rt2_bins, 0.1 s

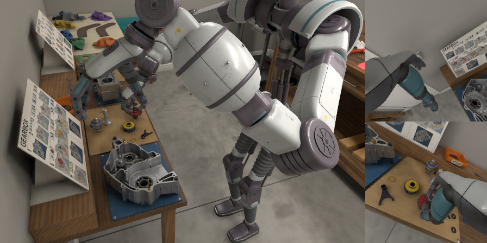R 580 -300 51, -8 15 -99, 100 0 -8, 11, tips 26 36 135, 26 78 136, 9 56 79. L 731 302 520, 0 0 -100, -100 0 0, 119, tips 22 14 152, 30 -130 154, 6 -130 154. Base. Camera 773 870 895, -29 -74 -61, -94 35 3

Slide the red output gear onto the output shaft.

0 128 128 128 128 128 128 255 128 128 128 128 128 128 128 128 128 128 128 128 128 128 128 0 128 128 128 128 128 128 128 128 128 128 128 128
